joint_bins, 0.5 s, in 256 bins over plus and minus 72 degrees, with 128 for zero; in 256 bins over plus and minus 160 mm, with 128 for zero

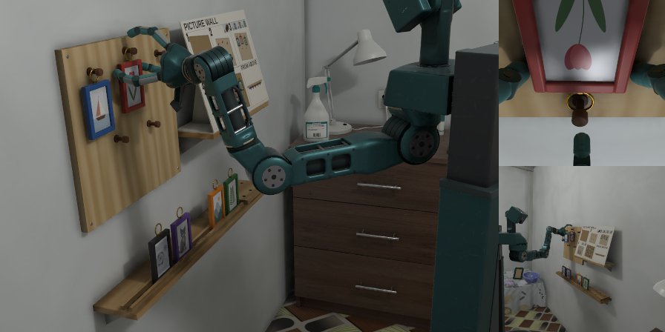R joints -61 78 86 -68 -95 -45, 534 437 1296, 89 42 17, -44 75 49, 97, tips 0 -61 153, 50 29 153, -45 26 152. Torso joints 455. Base. Camera -629 1132 1473, 71 -63 -32, -67 -74 -4

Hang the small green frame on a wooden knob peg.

128 128 129 128 128 127 184 128 129 128 129 128 128 125 130 128 128 128 128 128
